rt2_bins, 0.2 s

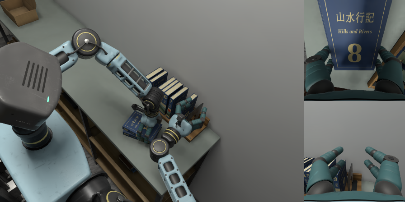R 553 -133 1051, 99 12 10, 12 -99 0, 50, tips 19 -33 131, 19 33 131, -19 33 131, -19 -33 131. L 453 -3 844, 0 0 -100, 96 28 0, 103, tips 19 59 131, 19 -60 131, -19 -59 131, -19 59 131. Base. Camera 34 -370 1748, 47 41 -78, 72 -69 7

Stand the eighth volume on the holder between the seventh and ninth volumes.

0 128 128 128 128 128 128 140 128 128 128 128 128 128 128 128 128 128 128 128 128 128 135 128 128 128 62 128 109 128 128 156 124 128 155 123 128 100 124 128 128 128
